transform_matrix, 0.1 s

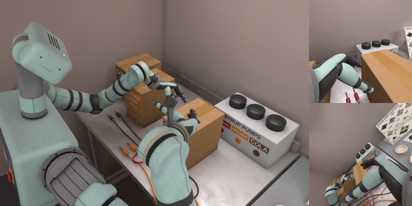R 337 -272 432, 31 94 -13, 83 -34 -44, 81, tips 13 -10 103, 18 89 104, 3 89 105. L 573 -20 199, 5 -67 -74, -100 -7 0, 43, tips 13 0 106, 13 -74 108, 5 -36 61. Base. Camera -1 -650 828, 47 65 -60, 81 -59 0
right matrix: 0.455 0.834 0.312 0.337 -0.029 -0.337 0.941 -0.272 0.890 -0.437 -0.129 0.432; gripper: 0.081; thumb: 0.013 -0.010 0.103; index: 0.018 0.089 0.104; middle: 0.003 0.089 0.105
left matrix: 0.048 -0.998 0.046 0.573 -0.735 -0.066 -0.675 -0.020 0.676 -0.002 -0.737 0.199; gripper: 0.043; thumb: 0.013 0.000 0.106; index: 0.013 -0.074 0.108; middle: 0.005 -0.036 0.061
base: 0.000 0.000 0.000

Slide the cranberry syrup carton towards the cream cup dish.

right matrix: 0.456 0.833 0.312 0.338 -0.029 -0.337 0.941 -0.272 0.890 -0.438 -0.129 0.432
left matrix: 0.048 -0.998 0.046 0.573 -0.735 -0.066 -0.675 -0.025 0.677 -0.002 -0.736 0.184; gripper: 0.053; thumb: 0.013 0.006 0.105; index: 0.013 -0.084 0.105; middle: 0.005 -0.036 0.063
